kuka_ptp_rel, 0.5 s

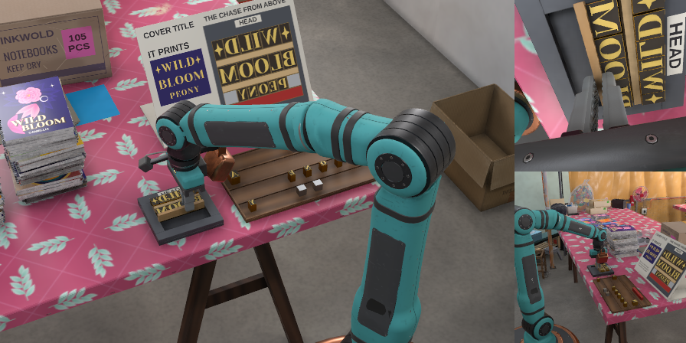R joints -30 -7 121 0 66 118, 488 245 44, 0 0 -100, 100 3 0, 7. Camera -857 647 1378, 69 -29 -66, -40 -92 -1

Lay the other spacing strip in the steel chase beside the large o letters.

PTP_REL {A1 -0.79, A2 -1.21, A3 0.92, A4 -0.01, A5 0.28, A6 0.80}
GRIP(4.3)
